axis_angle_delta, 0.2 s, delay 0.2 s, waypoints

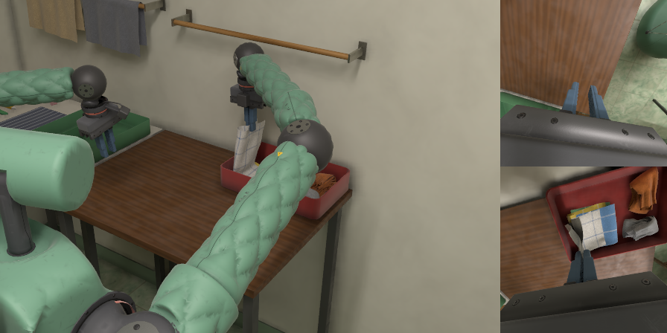R 935 144 187, 0 -5 -100, 0 -100 5, 2. L 588 380 182, 18 0 -98, -98 0 -18, 20. Camera -357 -710 903, 73 48 -48, 56 -83 2

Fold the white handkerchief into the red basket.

right position: 0.0 -2.1 -1.3; rotation: 1.00 -0.01 0.00 5.7; gripper: 0.3
left position: 0.0 0.0 0.0
